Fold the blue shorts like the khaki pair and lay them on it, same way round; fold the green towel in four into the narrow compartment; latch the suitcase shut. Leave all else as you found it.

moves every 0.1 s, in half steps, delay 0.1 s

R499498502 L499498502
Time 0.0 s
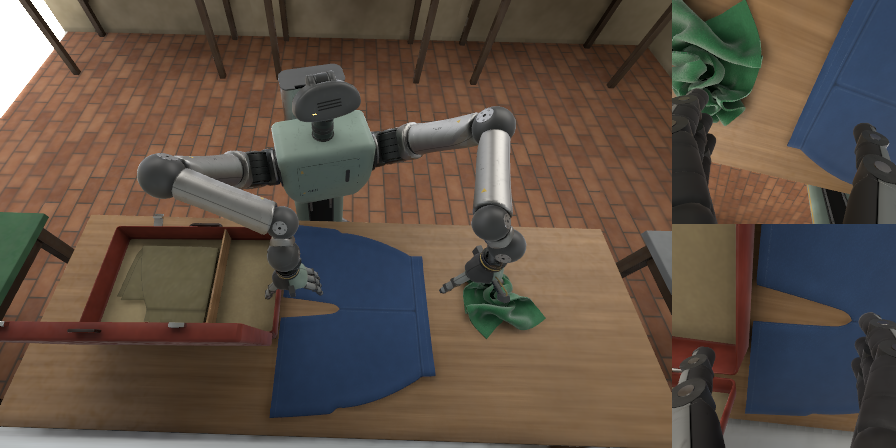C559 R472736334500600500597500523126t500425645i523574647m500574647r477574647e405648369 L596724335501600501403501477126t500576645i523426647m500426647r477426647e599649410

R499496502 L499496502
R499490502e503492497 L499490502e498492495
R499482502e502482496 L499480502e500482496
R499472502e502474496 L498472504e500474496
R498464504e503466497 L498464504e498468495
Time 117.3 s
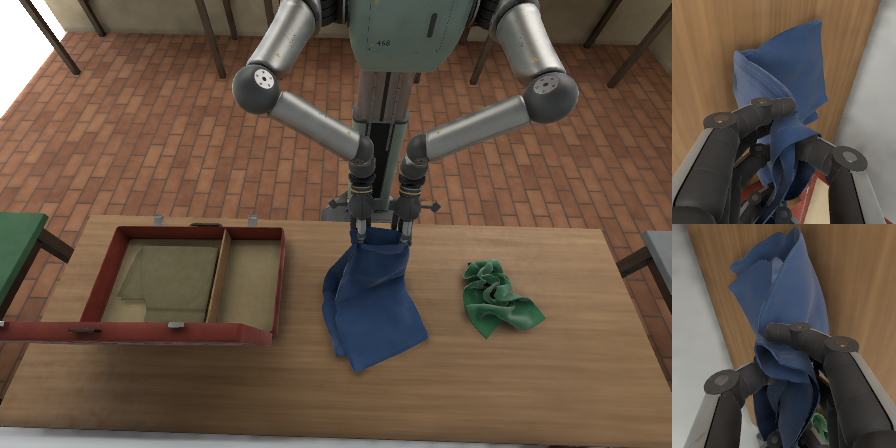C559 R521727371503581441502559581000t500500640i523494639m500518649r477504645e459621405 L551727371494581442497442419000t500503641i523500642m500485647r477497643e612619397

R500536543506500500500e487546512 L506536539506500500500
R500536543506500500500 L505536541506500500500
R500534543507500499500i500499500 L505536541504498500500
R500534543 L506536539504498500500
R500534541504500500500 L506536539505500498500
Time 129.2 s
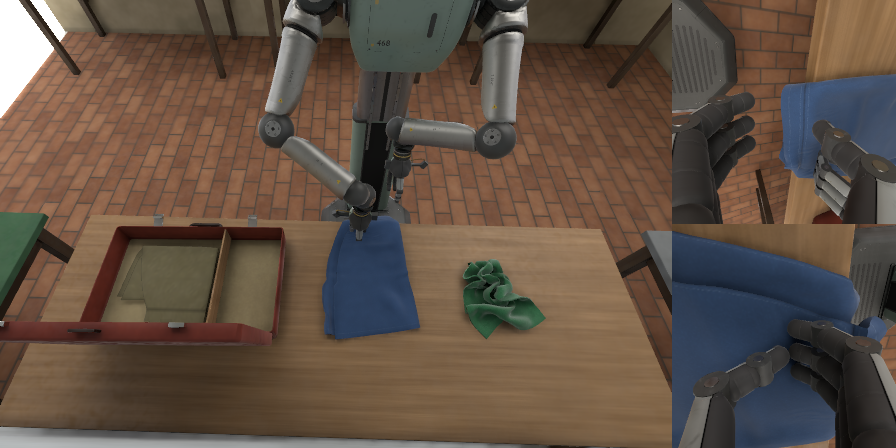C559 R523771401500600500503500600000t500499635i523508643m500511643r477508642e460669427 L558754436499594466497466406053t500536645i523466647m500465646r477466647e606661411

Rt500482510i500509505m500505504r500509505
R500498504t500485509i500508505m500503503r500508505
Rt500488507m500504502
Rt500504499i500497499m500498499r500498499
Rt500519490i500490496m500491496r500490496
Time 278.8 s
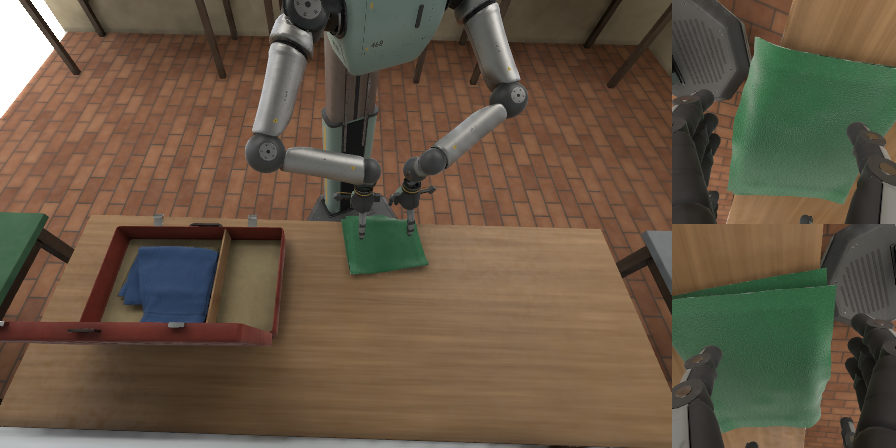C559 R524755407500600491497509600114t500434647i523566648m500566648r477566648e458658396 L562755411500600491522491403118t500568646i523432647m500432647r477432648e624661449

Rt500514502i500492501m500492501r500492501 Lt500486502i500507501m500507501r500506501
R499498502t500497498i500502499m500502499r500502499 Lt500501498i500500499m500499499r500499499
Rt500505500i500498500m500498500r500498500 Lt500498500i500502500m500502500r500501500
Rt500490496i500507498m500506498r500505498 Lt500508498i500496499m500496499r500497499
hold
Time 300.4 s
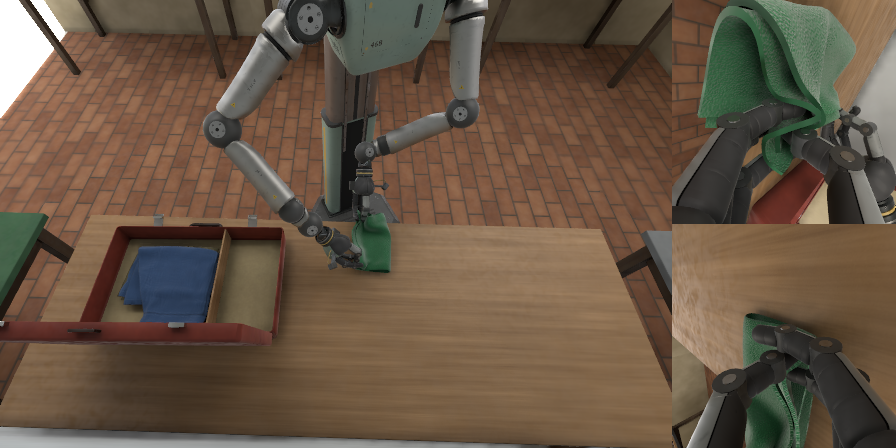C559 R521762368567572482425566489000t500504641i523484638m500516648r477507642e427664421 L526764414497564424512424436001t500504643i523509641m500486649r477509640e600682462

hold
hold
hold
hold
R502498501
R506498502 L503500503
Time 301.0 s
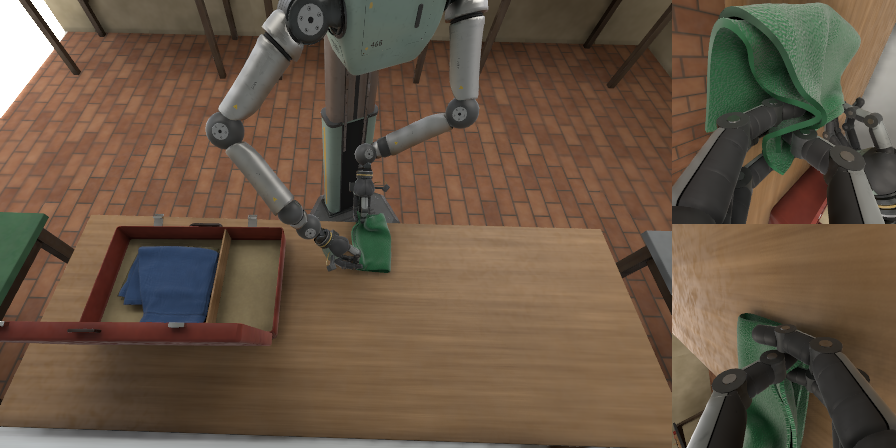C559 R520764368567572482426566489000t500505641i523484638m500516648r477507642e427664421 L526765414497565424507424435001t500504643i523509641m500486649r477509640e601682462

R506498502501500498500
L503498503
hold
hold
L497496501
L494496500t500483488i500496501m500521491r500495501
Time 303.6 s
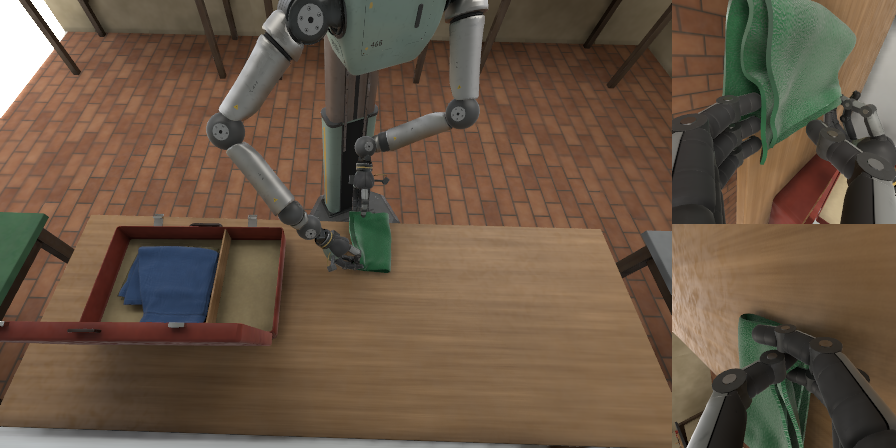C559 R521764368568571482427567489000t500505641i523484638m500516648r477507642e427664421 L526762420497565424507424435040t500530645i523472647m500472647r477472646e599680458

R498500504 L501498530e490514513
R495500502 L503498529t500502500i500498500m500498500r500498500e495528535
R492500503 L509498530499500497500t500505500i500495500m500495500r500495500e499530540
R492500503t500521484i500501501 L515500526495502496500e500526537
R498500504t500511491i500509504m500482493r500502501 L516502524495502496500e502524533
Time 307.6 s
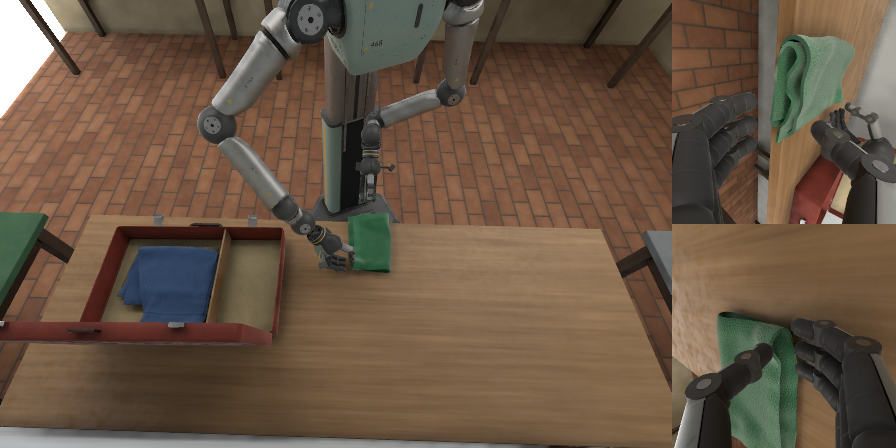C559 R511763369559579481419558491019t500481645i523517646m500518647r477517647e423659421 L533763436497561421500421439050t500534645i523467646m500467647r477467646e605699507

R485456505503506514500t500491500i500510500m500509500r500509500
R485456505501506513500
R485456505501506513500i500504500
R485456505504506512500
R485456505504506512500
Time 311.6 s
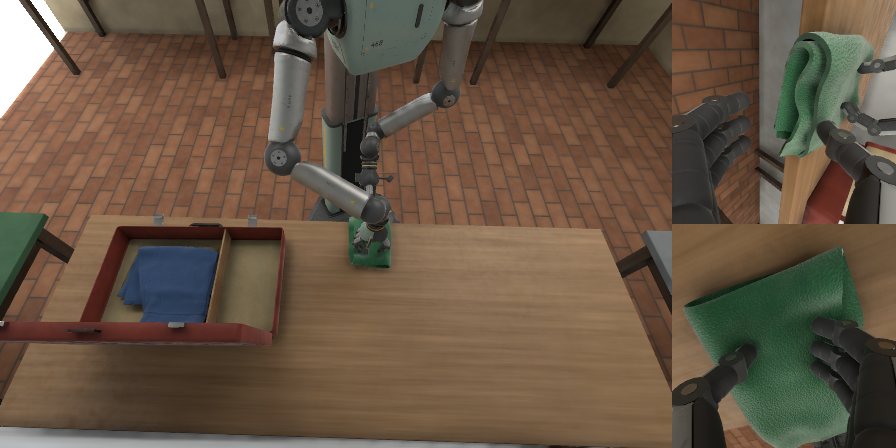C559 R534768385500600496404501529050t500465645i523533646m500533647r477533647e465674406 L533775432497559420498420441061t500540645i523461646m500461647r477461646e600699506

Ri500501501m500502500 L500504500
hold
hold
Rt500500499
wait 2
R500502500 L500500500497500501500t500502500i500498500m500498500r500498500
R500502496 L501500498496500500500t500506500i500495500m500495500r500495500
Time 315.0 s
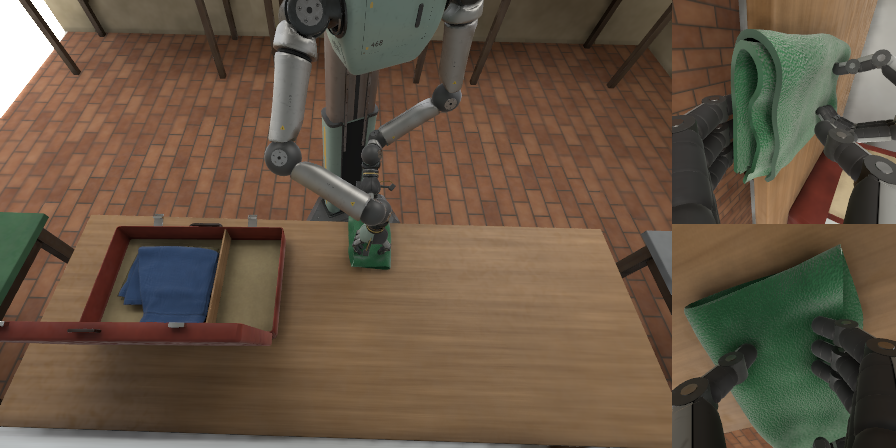C559 R534768383500600497404501529050t500465645i523533646m500533646r477533647e466674406 L533769420496553416498415447060t500539644i523461647m500461647r477461646e600699499

L501484503i500505500m500505500r500505500
L502486496t500495500i500505500m500505500r500505500
L499490491t500495500i500505500m500505500r500505500
Ri500500501m500500501 L499494487i500505500m500505500r500505500
L500496485t500495500i500505500m500505500r500505500
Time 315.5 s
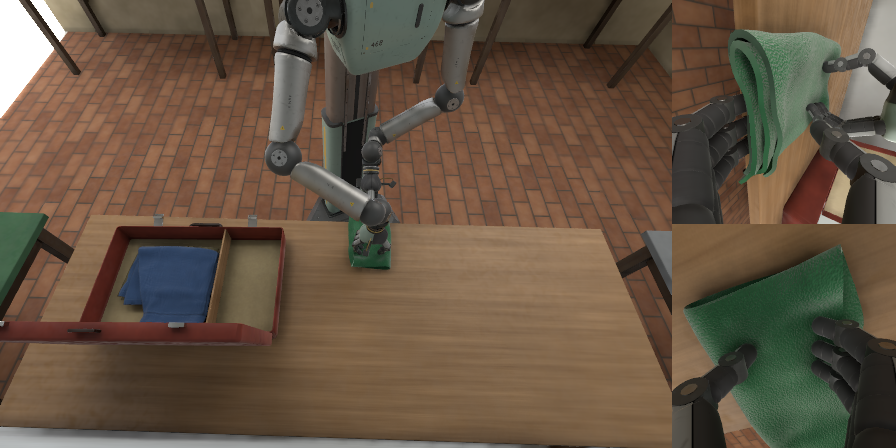C559 R534768383500600497404501529050t500465645i523533646m500533646r477533647e466674406 L533766419496554416498416447048t500533645i523468647m500467647r477468646e601698499

Ri500499501 L501498487t500495500i500505500m500505500r500505500
Rt500499500 L500500489i500505500m500505500r500505500
L499502491t500495500i500505500m500505500r500505500
L500502496t500495500i500505500m500505500r500505500
L500502500i500505500m500505500r500505500
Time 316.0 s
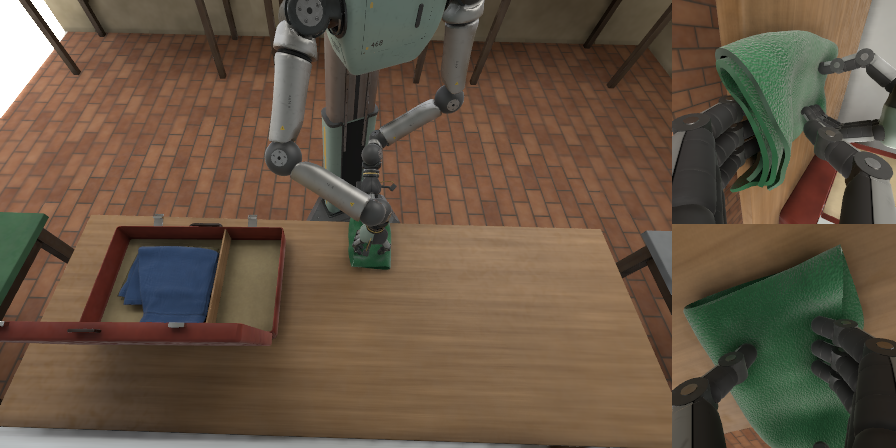C559 R534768383500600497404501529050t500465645i523533647m500533647r477533647e466674406 L533766415496553416498415447034t500526645i523475647m500475647r477475646e601698497

Rt500500499 L501504503t500495500i500505500m500505500r500505500
L500504504t500496500i500505500m500505500r500505500
L500504506t500496500i500505500m500505500r500505500
L500504506t500496500i500505500m500505500r500505500
Rm500501500 L500504504t500496500i500505500m500505500r500505500
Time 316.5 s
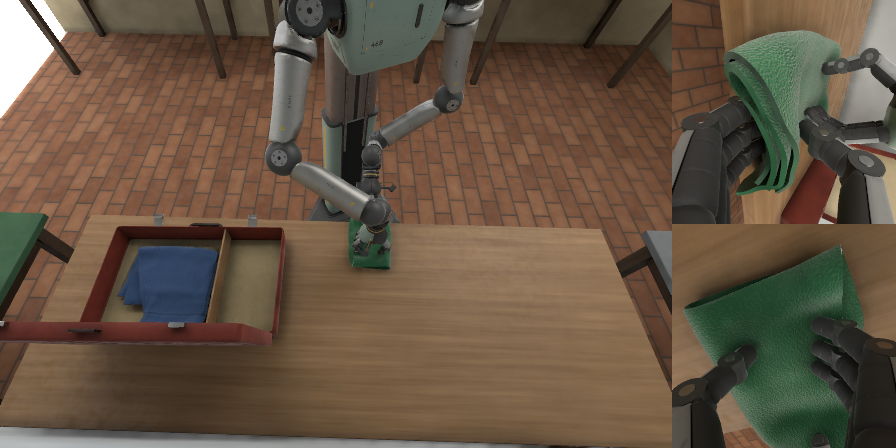C559 R534768383500600497404501529050t500465644i523533647m500533647r477533647e466674406 L533768416496553416498415447021t500521645i523482647m500482647r477482646e600698497

Ri500500499 L500504504t500496500i500505500m500505500r500505500
Lt500496500i500505500m500505500r500505500
Rt500500501 L500502504t500495500i500505500m500506500r500505500
Lt500495500i500506500m500506500r500505500
R500500500 L501502503t500495500i500506500m500507500r500506500
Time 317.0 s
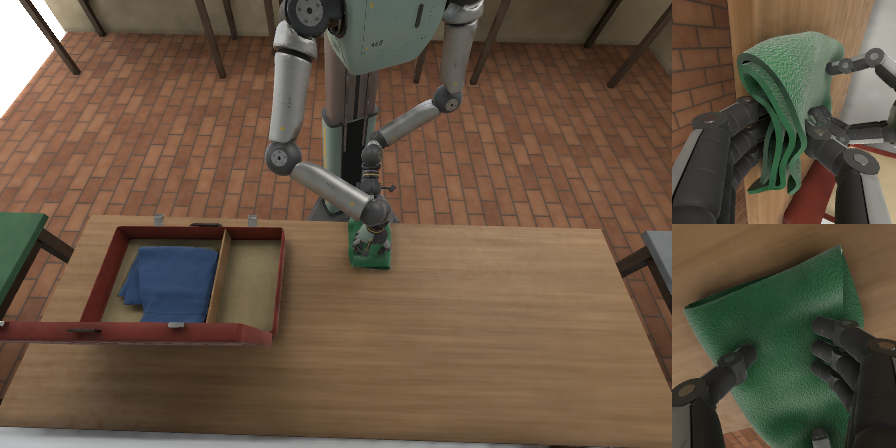C559 R534768383500600497404501529050t500465644i523533646m500533647r477533647e466674406 L533769417496553416498415447013t500517645i523488647m500487647r477487647e600698498

Lt500499500i500506500m500508499r500506500
Li500507499m500509498r500506499
Rt500499500i500500501 Lt500498499i500507499m500510498r500507499
Li500507499r500507499
Li500506499m500504498r500506499
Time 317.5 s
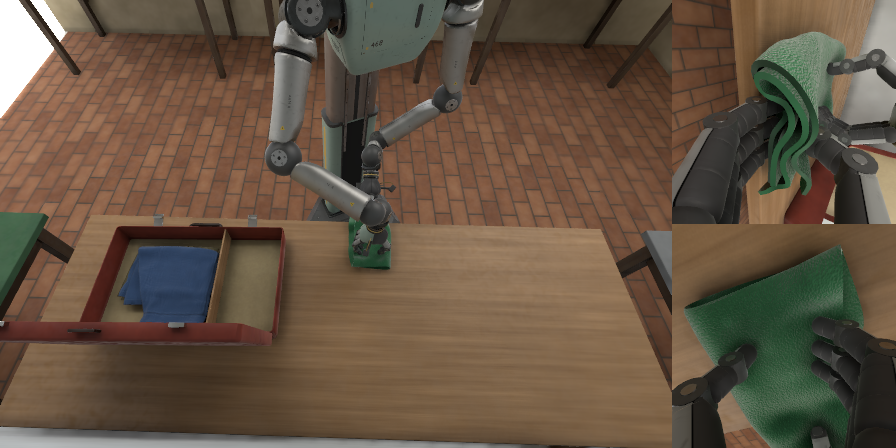C559 R534768383500600497404501529050t500465645i523533646m500533647r477533647e466674406 L533769417496553416498415447010t500519646i523494648m500491648r477493647e600698498

Lt500485495i500507497m500509496r500506497
Lt500472487i500513493m500516492r500512493
Lt500462478i500518489m500522488r500517490
Lm500523488
hold
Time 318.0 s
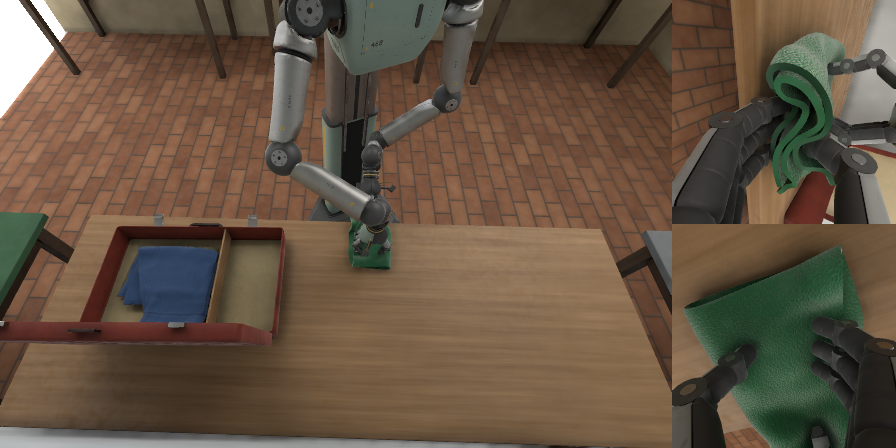C559 R534768383500600497404501529050t500465645i523533647m500533647r477533647e466674406 L533769417496553416498415447007t500517646i523498646m500492648r477498646e600698498

hold
Rm500500501
Rm500501501
R500484500498502499500t500495500i500504500m500505500r500504500
R500458500498504499500t500491500i500509500m500509500r500509500
R496440498496506498500t500491500i500510500m500511500r500510500e489470474
R494434498496506500500t500495500i500505500m500505500r500506500e487454462
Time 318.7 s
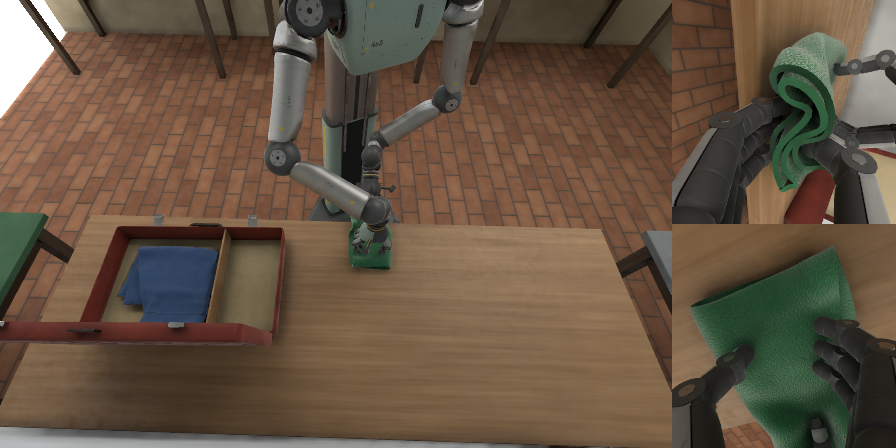C559 R534762383500600496405501531060t500460645i523538647m500538647r477538647e464671403 L533769416496553416498416447007t500516645i523499646m500492648r477498646e600699498

R487436499496510500500r500502500e485448462
R484438498496514500500e482446465
R476442495496516500500m500499500r500499500e478446469 L501482498
R470444494494518500500e473442472 L501456492503500499500
R468448493494520500500e469442476 L502442486504500500500
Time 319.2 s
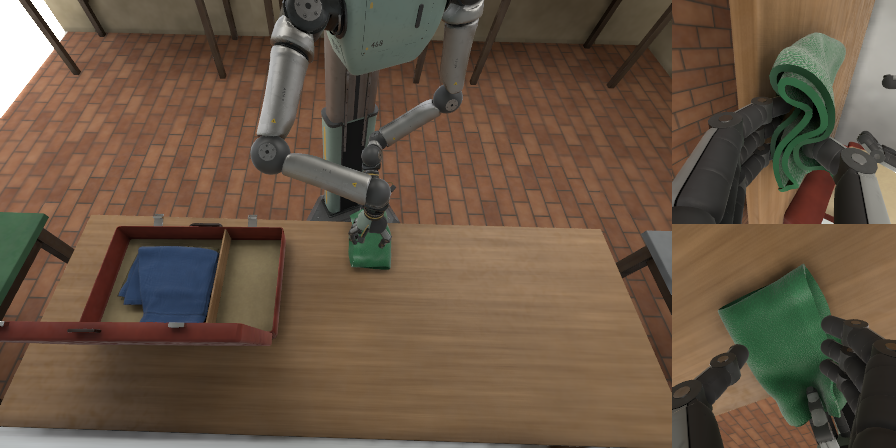C559 R529746381500600491409504542067t500457645i523541647m500542647r477541647e458656394 L533766416496554416498416446007t500516645i523499646m500492648r477498646e602698497

R466452493494520498500e470440479 L500438483504500500500
R464456492494522498500e467444485 L502436479504500500500
R463458491493522497500e469452492 L503438477504500500500
R463460491493522497500e469456496 L503440476
R463464491494520498500e468456498 L504442474503498499500
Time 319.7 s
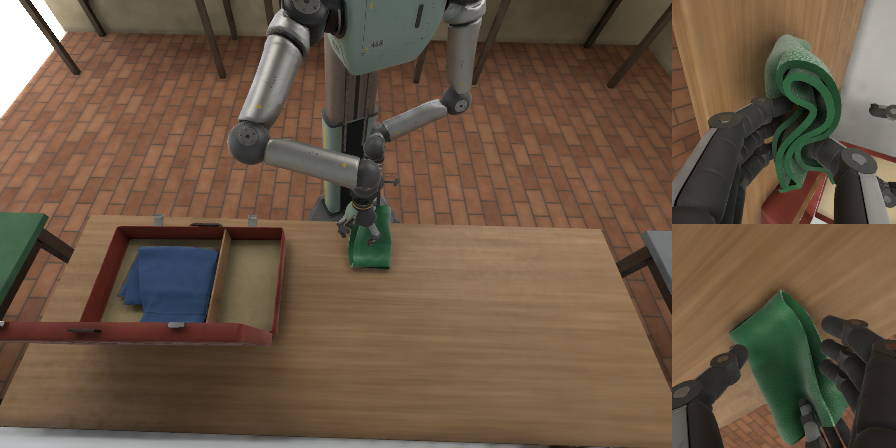C559 R519734378500599485420509559066t500457645i523541647m500542647r477541647e448642391 L533750410496558418498418442007t500516645i523498646m500492648r477498646e607696492

R463464491494520498500e470456501 L504442469503498499500
R461466490493522497500e469456502 L504442469503500499500e511486463
R461466490493522497500e467458506 L505444467503500499500e518478445
R461464489493520497500e466458510 L503444467504500502500e520466428
R461466489493520497500e465460512 L503444467e523460427
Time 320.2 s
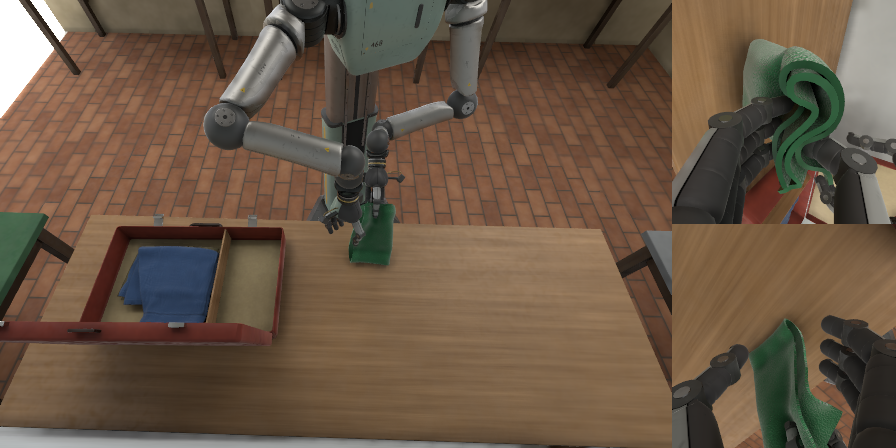C559 R508724375499598479434516573066t500457645i523541647m500541647r477541647e439630392 L534735401497560420498420440007t500516645i523498646m500492648r477498646e610690479

R460466488493522495500e463466517 L505444465503500499500e523458432
R458464487493522495500 L505444465503500499500e523460443
R458464487493520495500 L505444467504500500500e520468463
R458462487491520494500 L507444468e518476477
R456464486491520494500 L507444466502500501500e512490492
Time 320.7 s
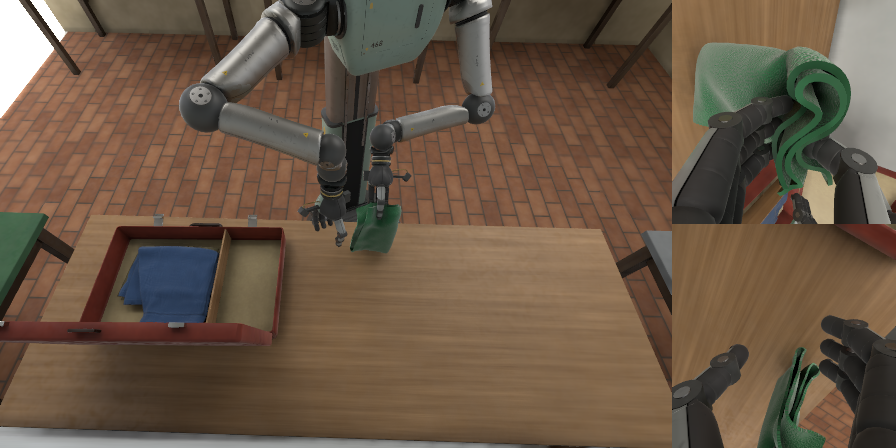C559 R498716371499596473448523583066t500457645i523541647m500541647r477541647e430624397 L535722392497563422498422437007t500516645i523498646m500492648r477498646e615682467

R456464486493520495500 L507444468502500501500
R457462485493522495500 L508444469504500500500
R457462485491522494500 L507444468e492510510
R455464484491520494500 L507444468502500501500e486510507
R455462484492520493500 L508444469502500501500e478512506
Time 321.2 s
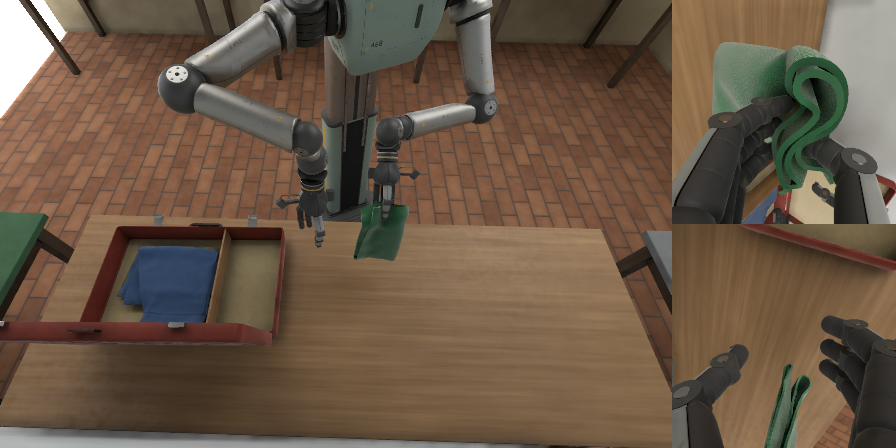C559 R484706365499594466469532590066t500457645i523541647m500541647r477541647e416618409 L537706382497565424498424435007t500516645i523498646m500491648r477498646e615681466

R455462484492520493500 L508446471503500499500e474512505
R455462484492520493500 L507444468503500499500e470510501
R457464483492520493500 L508444469e465508496
R468472489493514495500 L506458479502500501500e473506498
R486486498 L503480493
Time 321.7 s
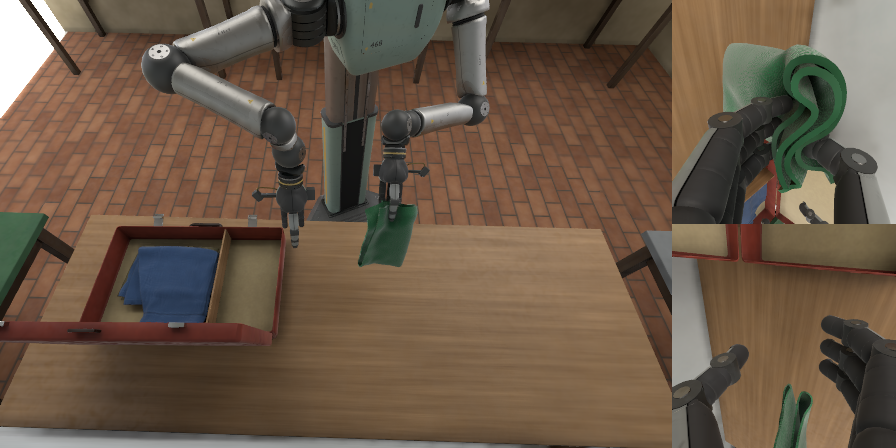C559 R473697360499592461487539591066t500457645i523541647m500541647r477541647e409615418 L539693373497567426498426433007t500516645i523498646m500491648r477498646e609683466

R499494502
R504498502
hold
hold
hold
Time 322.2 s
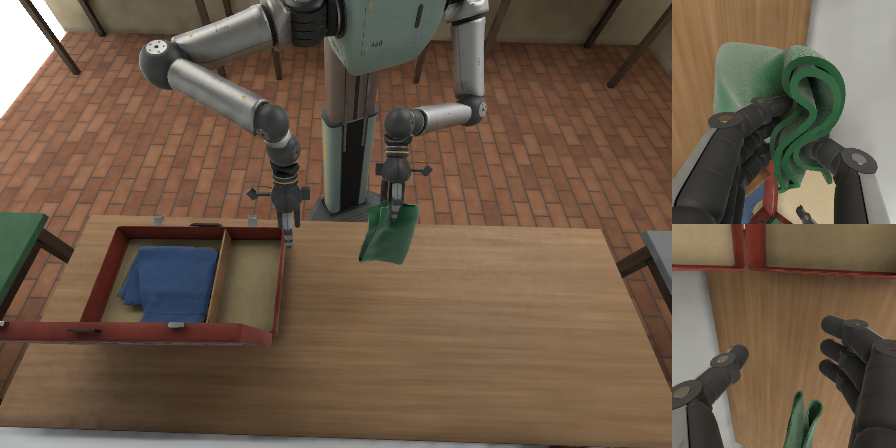C559 R471696359499591459489540591066t500457645i523541647m500541647r477541647e408615419 L539691372497567426498426433007t500516645i523498646m500491648r477498646e608684465

hold
hold
hold
hold
hold
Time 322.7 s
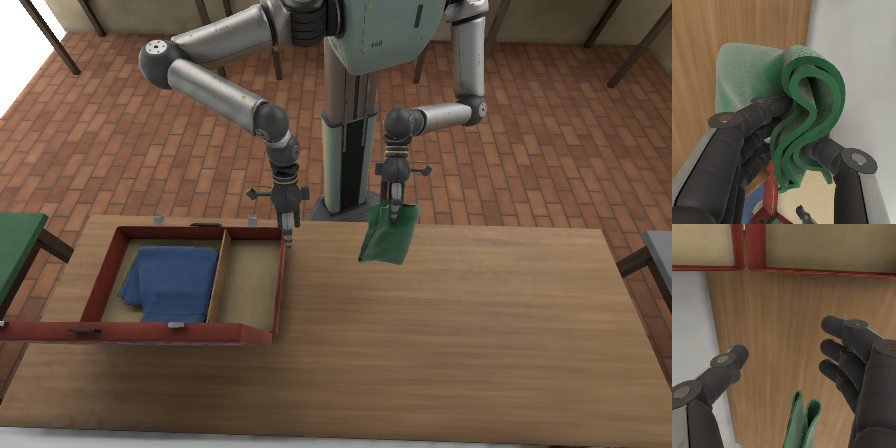C559 R471696359499591459489540591066t500457645i523541647m500541647r477541647e408615420 L539691372497567426498426433007t500516645i523498646m500491648r477498646e608683465

hold
hold
hold
hold
B499498500
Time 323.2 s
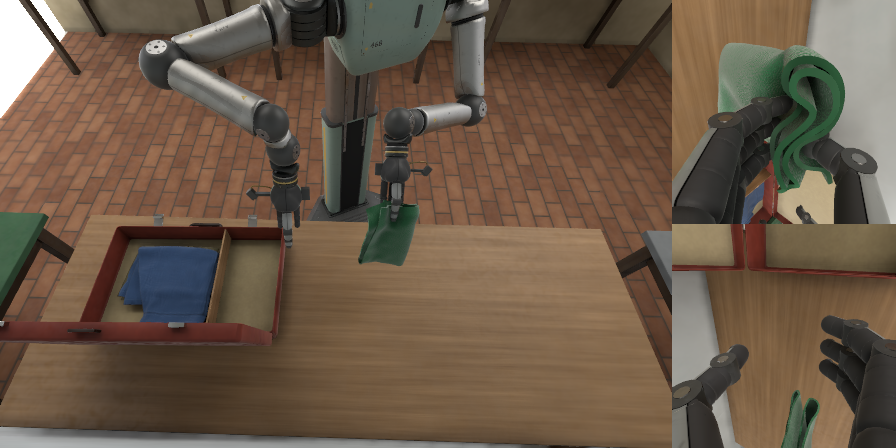C559 R471696359499591459489540591066t500457645i523541647m500541647r477541647e408615420 L539691372497567426498426433007t500516645i523498646m500491648r477498646e608683465

B497493500
B495486500
B494478500
B492471500
B489464500
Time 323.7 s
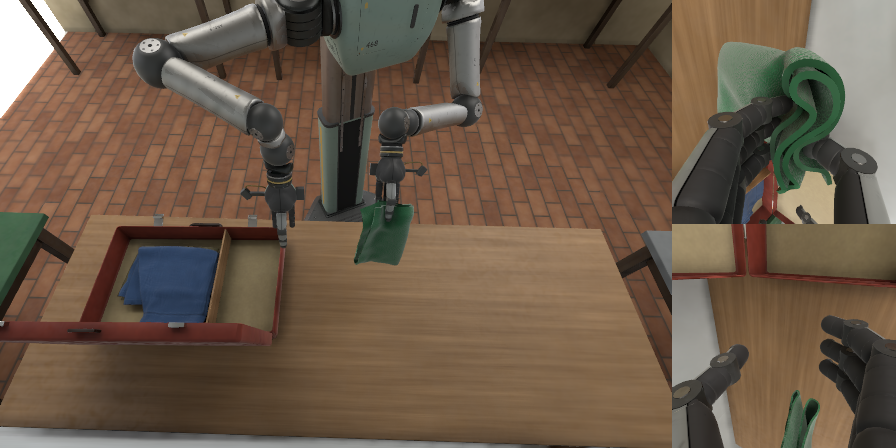C559 R466695359498591459489540591066t500457645i523541647m500541647r477541647e402615419 L534691372497567426498426433007t500516645i523498646m500491648r477498646e602683465

B487458500
B486453500
B485449500
B484445500
B483443500
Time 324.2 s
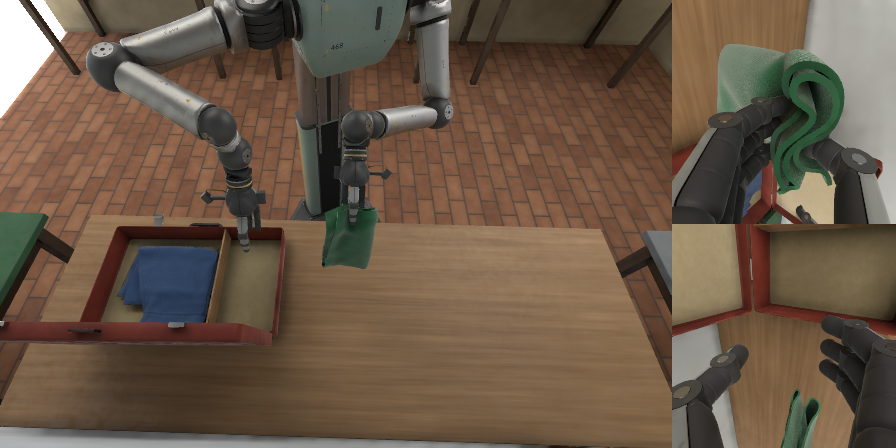C559 R438696355499591459489540591066t500457645i523541647m500541647r477541647e371615415 L506691368497567426498426433007t500516645i523498646m500491648r477498646e572683461

B482441499
B481439499
B482440500
B482440500
B483441500
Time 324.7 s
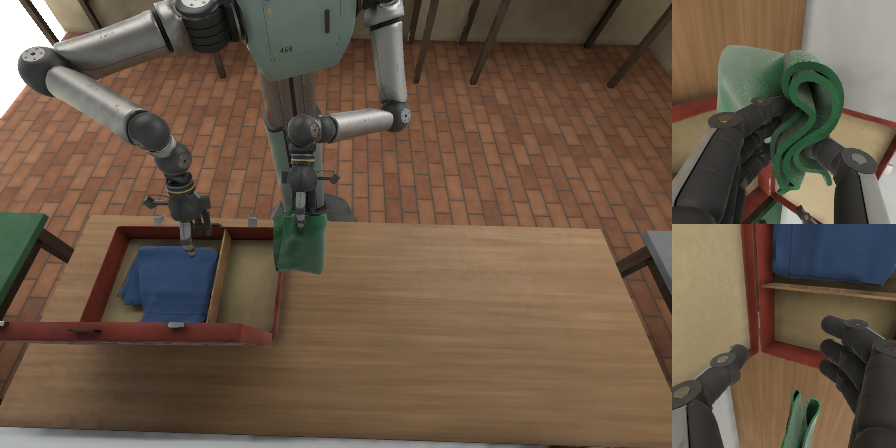C559 R404696351499591459489540591066t500457645i523541647m500541647r477541647e338615411 L472691364497567426498426433007t500516645i523498646m500491648r477498646e538683457

B483444500
B484448500
B485452500
B487457500
B489463500
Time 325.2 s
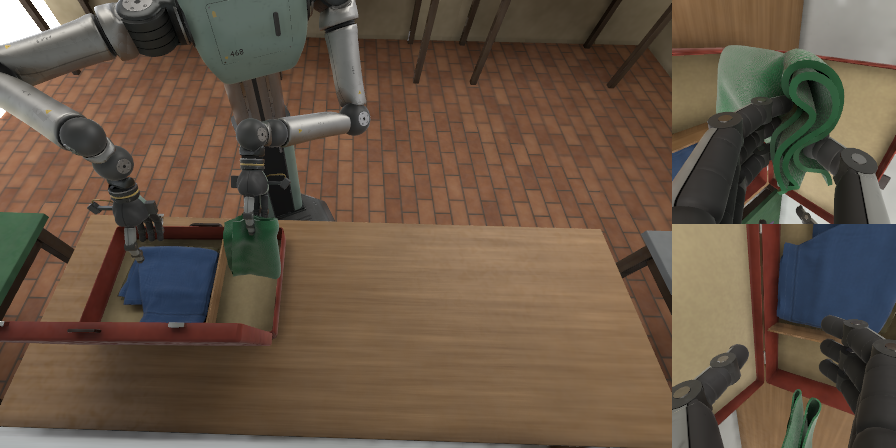C559 R374696348499591459489540591066t500457645i523541647m500541647r477541647e309615408 L442691360497567426498426433007t500516645i523498646m500491648r477498646e509684454

B491469500
B493475500
B495482500
B497489500
hold
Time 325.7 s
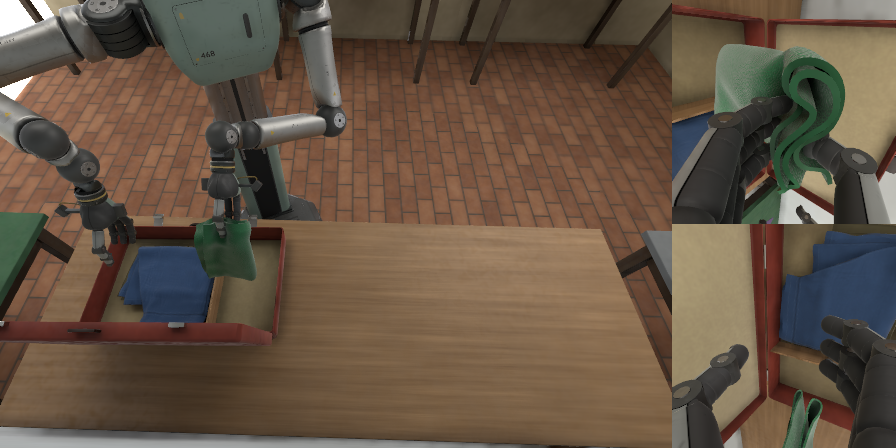C559 R360696346499591459489540591066t500457645i523541647m500541647r477541647e298615406 L428691359497567426498426433007t500516645i523498646m500491648r477498646e498684453

hold
hold
hold
hold
hold
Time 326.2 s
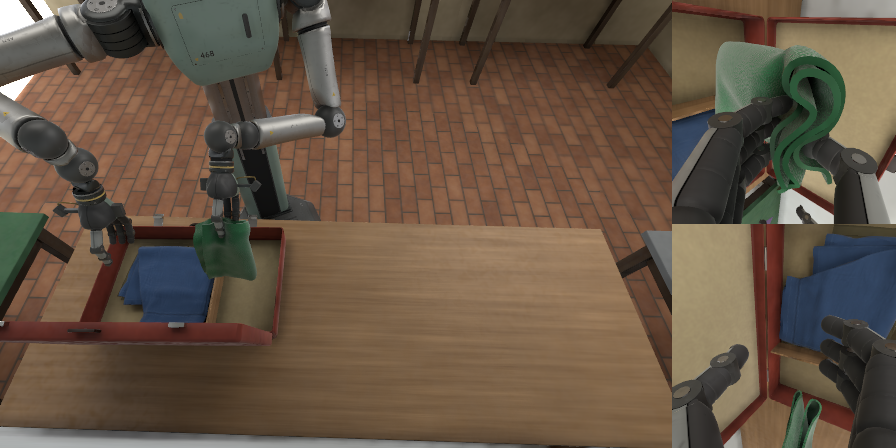C559 R360695346498591459489540591066t500457645i523541647m500541647r477541647e297615406 L428691359497567426498426433007t500516645i523498646m500491648r477498646e497684452

hold
hold
hold
hold
hold
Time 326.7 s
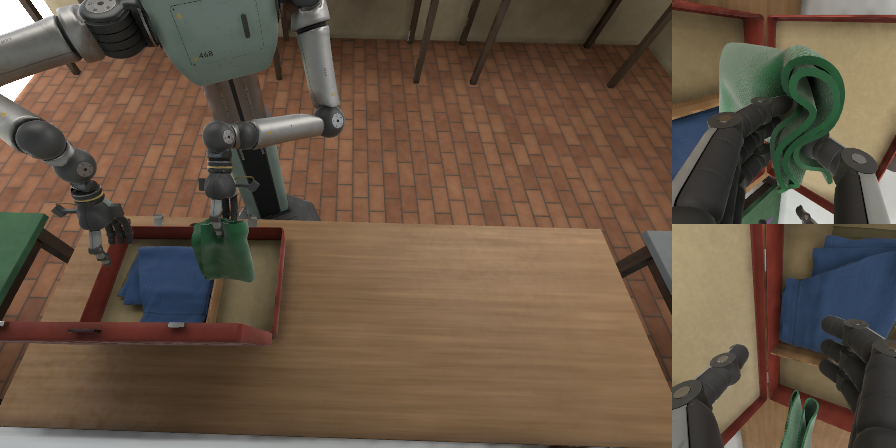C559 R359696346499591459489540591066t500457645i523541647m500541647r477541647e296615406 L428691359497567426498426433007t500516645i523498646m500491648r477498646e496683452

hold
hold
hold
hold
hold
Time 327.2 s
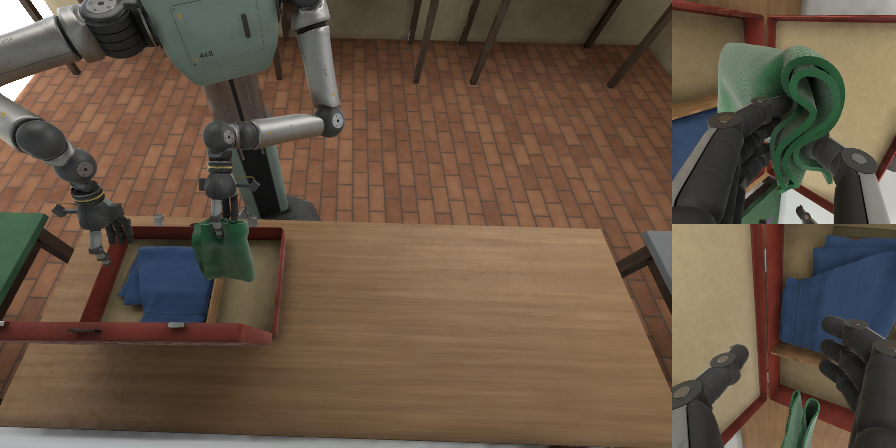C559 R359696346499591459489540591066t500457645i523541647m500541647r477541647e296615406 L427691359497567426498426433007t500516645i523498646m500491648r477498646e496683452

hold
hold
hold
L506508481
L513520458501500498500
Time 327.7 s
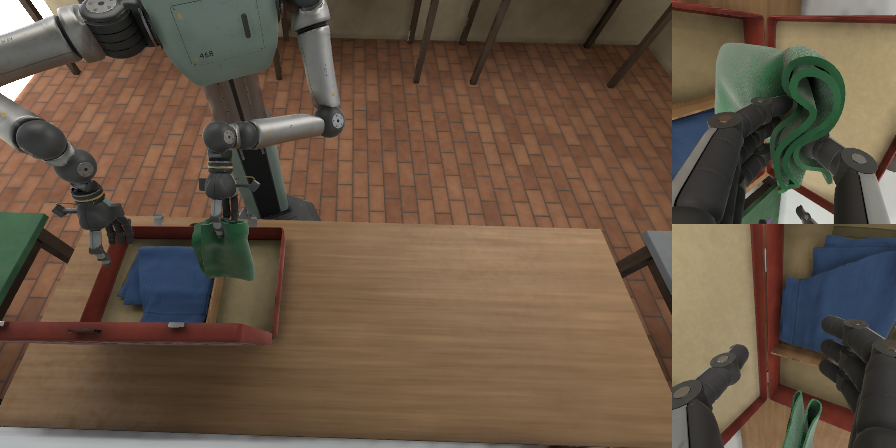C559 R360696346499591459489540591066t500457645i523541647m500541647r477541647e296615406 L428691358497567426498426433007t500516645i523498646m500491648r477498646e495684452

L514526450503500499500
L511526453e467506502
L512530455504500500500e477500493
L510534459e480496490
L508540464504500502500e480496492
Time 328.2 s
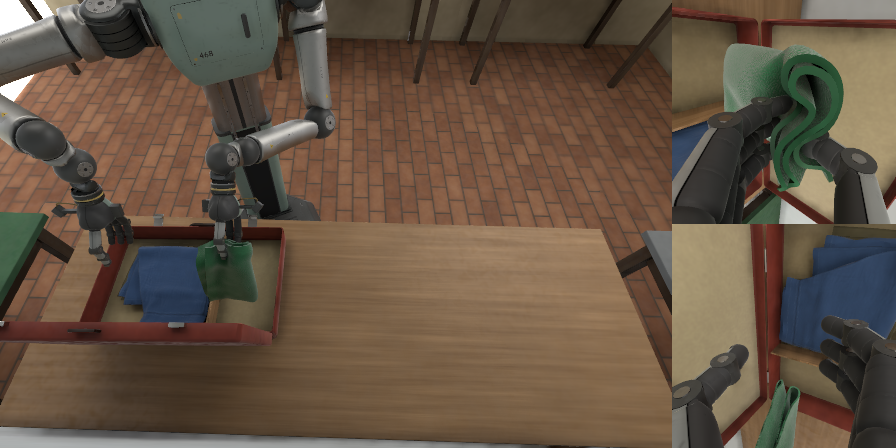C559 R359696346499591459489540591066t500457645i523541647m500541647r477541647e296615406 L431699344498570428497428430007t500516645i523498646m500491648r477498646e488685452

L505544467504500502500e478496491
L503548471e480496492
L501548477503502499500
L501552481
L502554486502500501500
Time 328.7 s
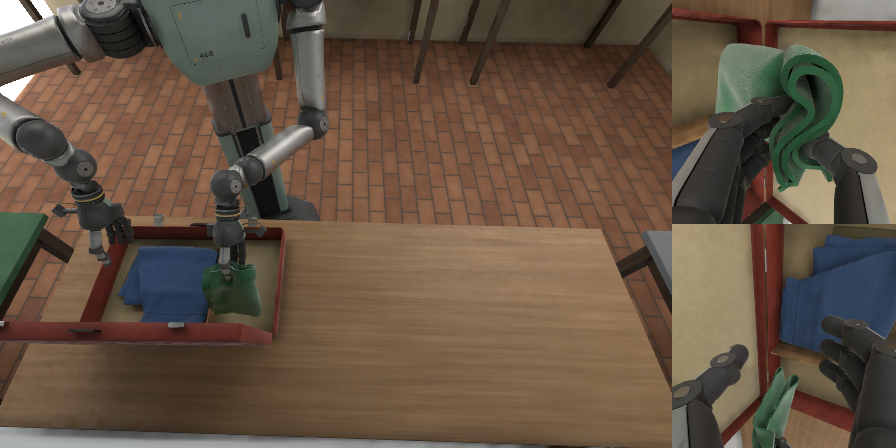C559 R359696346499591459489540591066t500457645i523541647m500541647r477541647e296615406 L432712335497572431497431428007t500516645i523498646m500491648r477498646e483684450

L501556487502500501500
L501552492503500499500
L502530496
hold
L501496503
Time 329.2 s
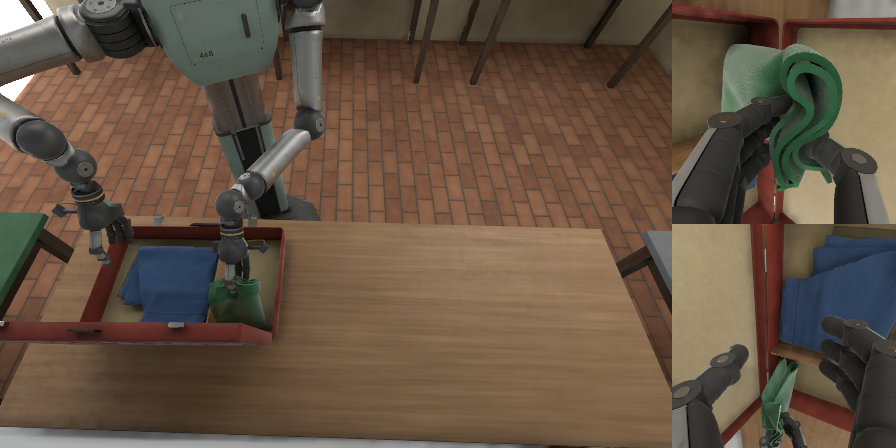C559 R360696346499591459489540591066t500457645i523541647m500541647r477541647e296615406 L432725332498573432497432427007t500516645i523498646m500491648r477498646e481684449

hold
hold
hold
hold
hold
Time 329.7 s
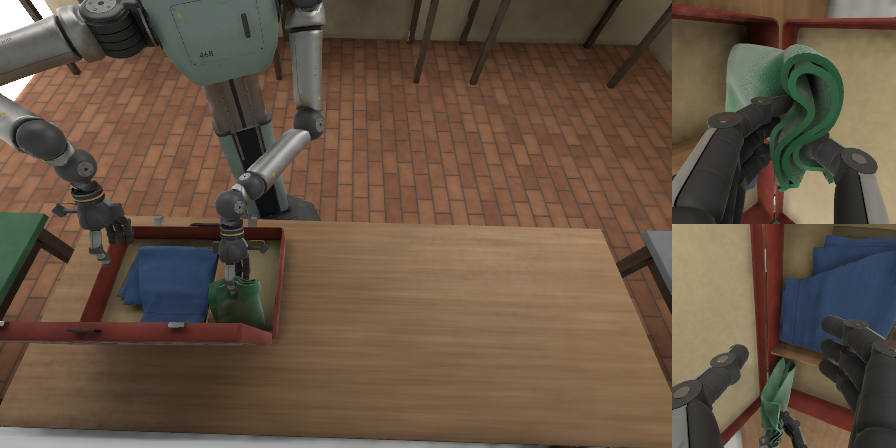C559 R360696346499591459489540591066t500457645i523541647m500541647r477541647e296615406 L432725332498573432497432427007t500516645i523498646m500491648r477498646e481684449

hold
hold
hold
hold
hold
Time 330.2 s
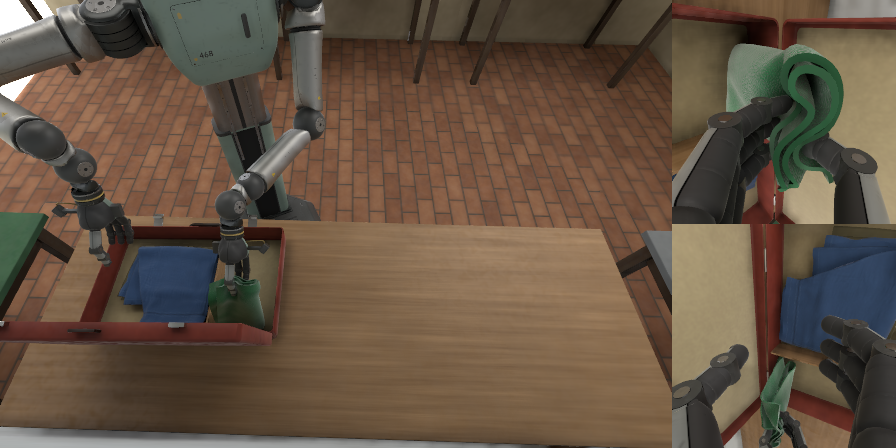C559 R360696346499591459489540591066t500457645i523541647m500541647r477541647e296615406 L432725332498573432497432427007t500516645i523498646m500491648r477498646e481684449

hold
hold
hold
hold
hold
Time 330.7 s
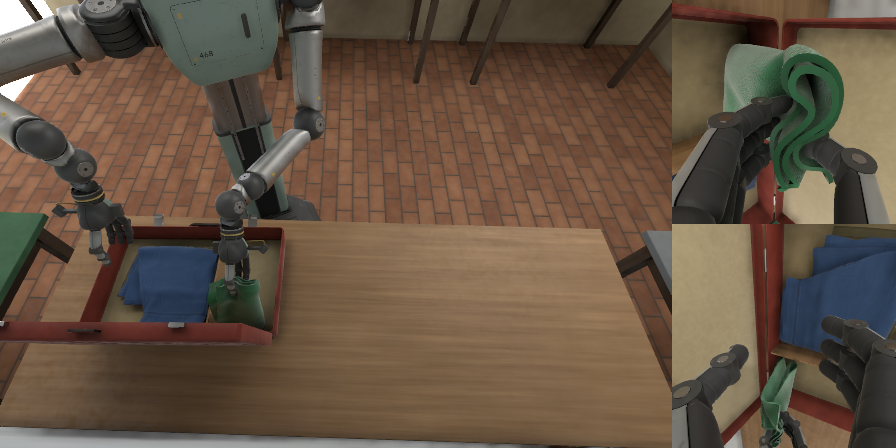C559 R360696346499591459489540591066t500457645i523541647m500541647r477541647e296615406 L432725332498573432497432427007t500516645i523498646m500491648r477498646e481684449

hold
hold
hold
hold
L499516497
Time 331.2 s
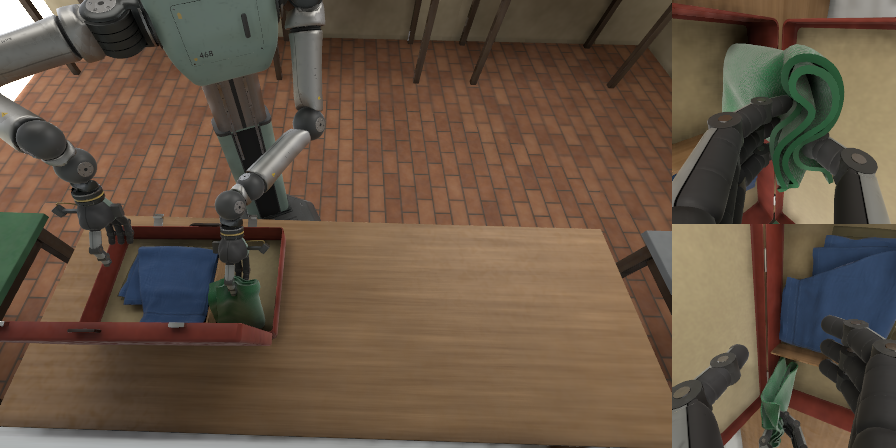C559 R360696346499591459489540591066t500457645i523541647m500541647r477541647e296615406 L432725332498573432497432427007t500516645i523498646m500491648r477498646e481684449

L498532495
L497536503e485502500
L498534514
L499530530
L501526539
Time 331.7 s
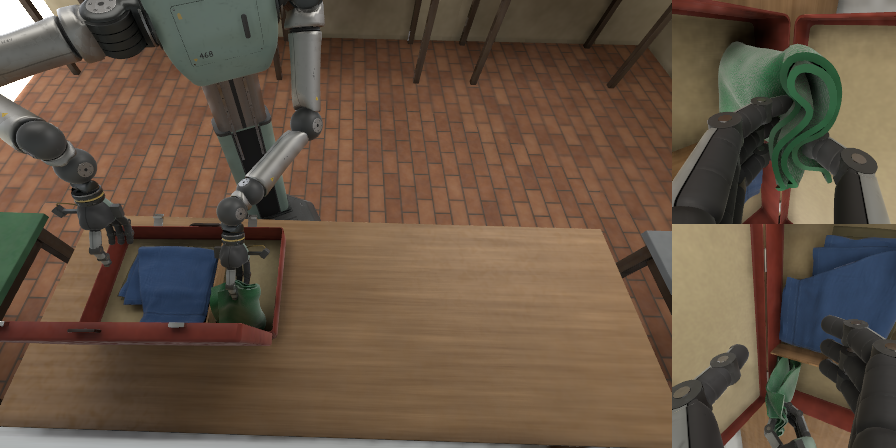C559 R359696346499591459489540591066t500457645i523541647m500541647r477541647e296615406 L431732332498573432497432427007t500516645i523498646m500491648r477498646e479684449

L502522542
L501520539502500501500
L501520539
L500518537
L500520537502500501500
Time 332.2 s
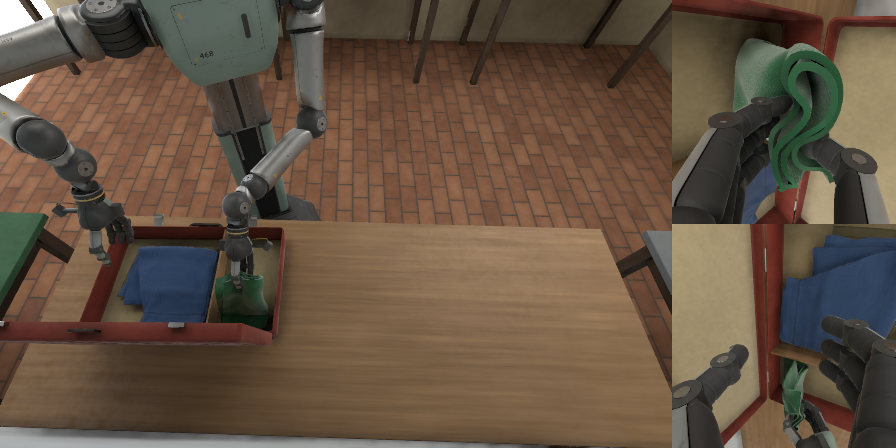C559 R360696346499591459489540591066t500457645i523541647m500541647r477541647e296615406 L431739343497574433497433426007t500516645i523498646m500491648r477498646e484689457

L500520537
L501520535503500499500e502510520
L500524537e500510522
L498526536
L502526533
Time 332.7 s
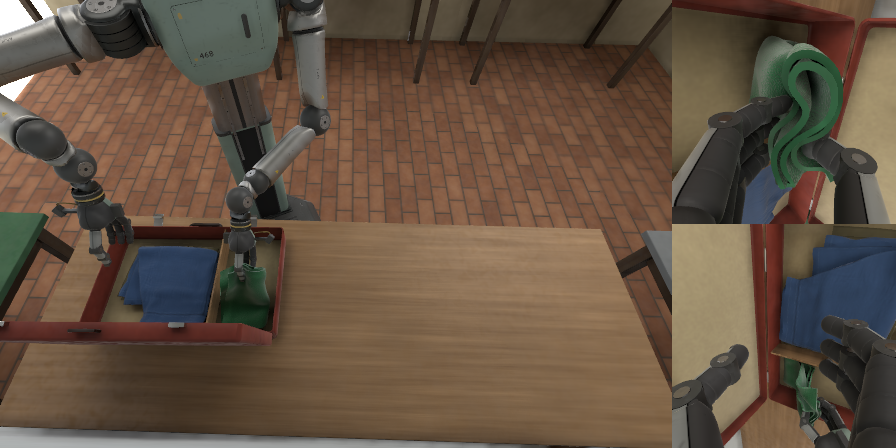C559 R360696346499591459489540591066t500457645i523541647m500541647r477541647e296615406 L430746352498575434497434425007t500516645i523498646m500491648r477498646e486692463

L502526533502500501500
L500528532
L502528533
L502528533
L500528532503500499500
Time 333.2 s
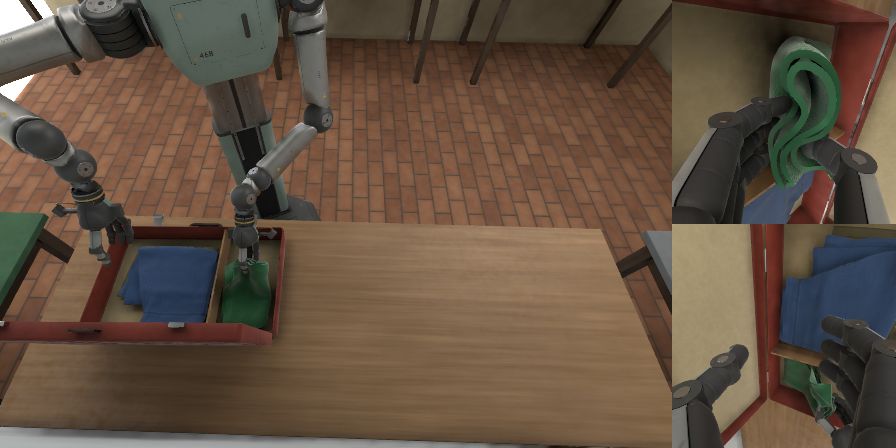C559 R360696346499591459489540591066t500457645i523541647m500541647r477541647e296615406 L430754361497576435497435424007t500515645i523498646m500491648r477498646e488694468

L501528530
L502528531
L503528529
L501516520
hold
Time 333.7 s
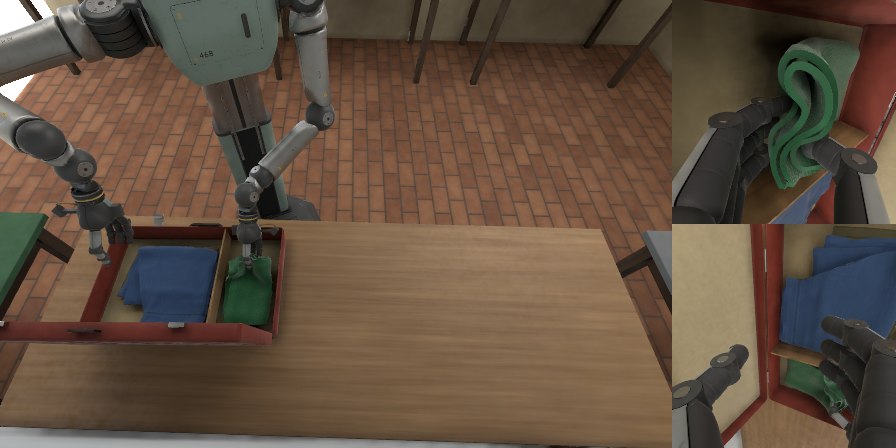C559 R360696346499591459489540591066t500457645i523541647m500541647r477541647e296615406 L430762368498576436497436424007t500515645i523498646m500491648r477498646e489695471

L499498502
hold
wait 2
L501498503
L501504507502500501500
L503510510504500500500
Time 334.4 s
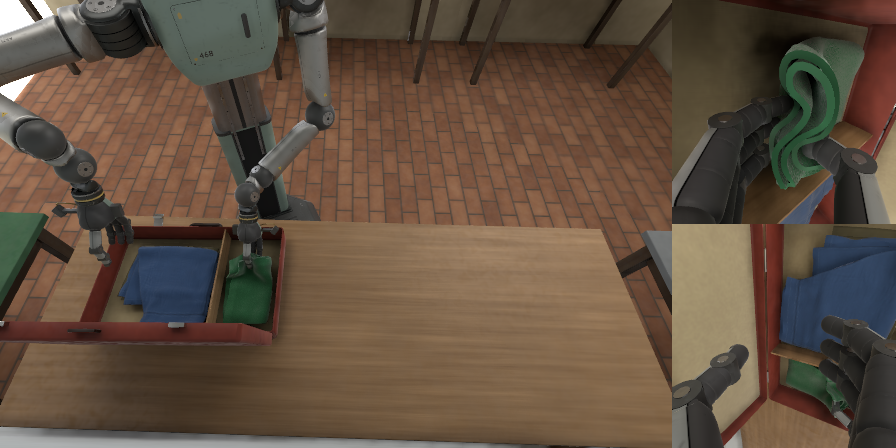C559 R360696346499591459489540591066t500457645i523541647m500541647r477541647e296615406 L430763368498577436497436423007t500515645i523498646m500491648r477498646e489695472

L502512512504500500500
L500510511504500500500
L501506509
L500502504
hold
